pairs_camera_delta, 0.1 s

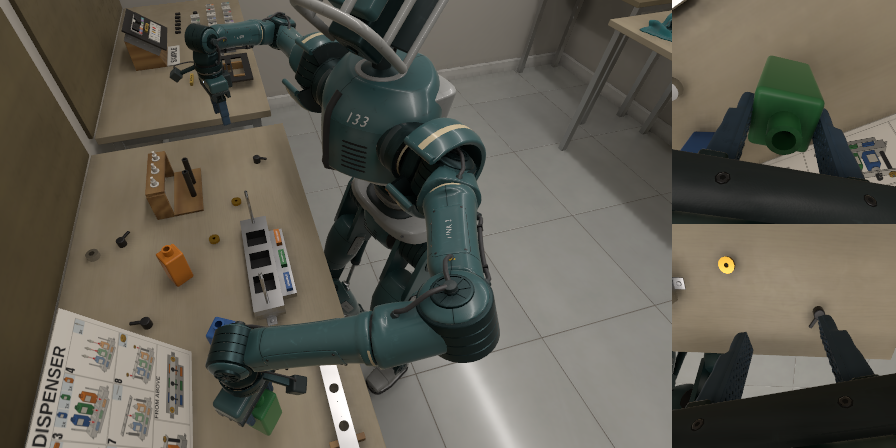R -318 -305 1119, 2 67 74, -52 -63 58, 58. L -137 313 703, 2 66 75, -43 68 -60, 49. Base. Camera 1687, -2 -67 -74

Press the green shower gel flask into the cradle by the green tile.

R: position x=+0 y=+0 z=+0 | L: position x=-5 y=-58 z=-21 rotation rx=+0.3 ry=+8.9 rz=+9.9 grip=-8 | base forward=+0 left=+0 turn_left=+0.0
